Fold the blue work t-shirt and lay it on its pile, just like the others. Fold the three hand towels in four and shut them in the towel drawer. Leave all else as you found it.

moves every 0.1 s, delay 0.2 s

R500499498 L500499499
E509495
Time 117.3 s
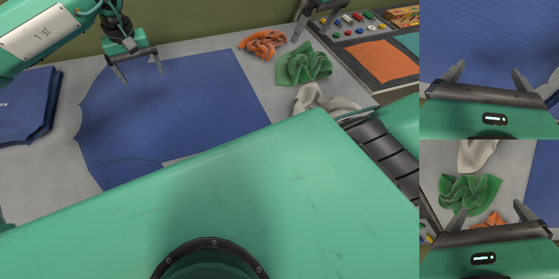C566 R582571372500600500408500461110e640519300 L444586345500600500408500461110e373548286 E477565

E532483
E564467
E597449
E623436
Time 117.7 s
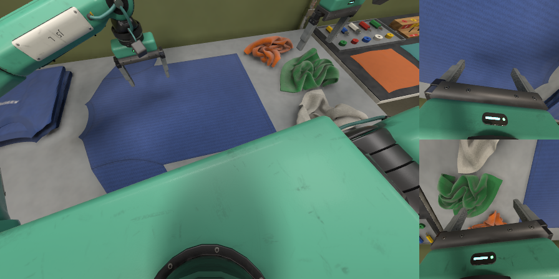C562 R597572361500600500404500472110e647520282 L457587349500600500404500472110e380549298 E483562

E638428
E638428
E624435
E598449
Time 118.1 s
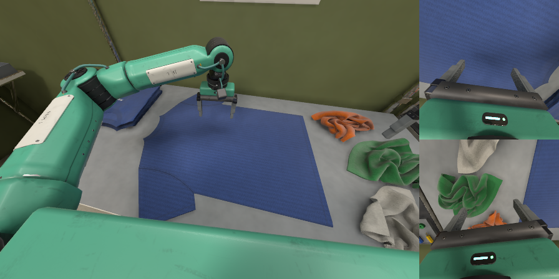C546 R651579286500600500403500526110e652526193 L525593350500600500404500526110e433556346 E515546

E562468
hold
hold
hold
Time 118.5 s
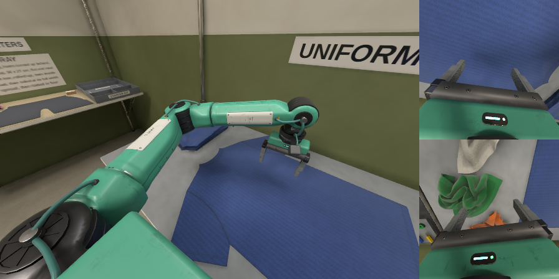C536 R663583231500600500418500557110e633531143 L565598332500600500418500557110e477560360 E534535

L498499500
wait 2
E501500
E513496
E540488
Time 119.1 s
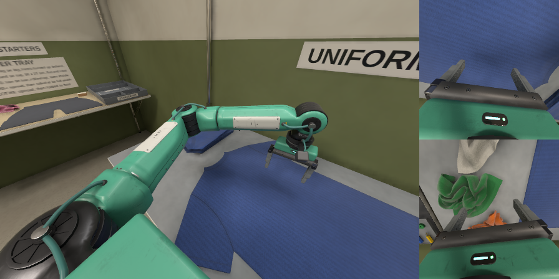C535 R663583229500600500418500558110e632531141 L566598331500600500418500558110e479560360 E535535

E574477
E605467
E625461
E629460
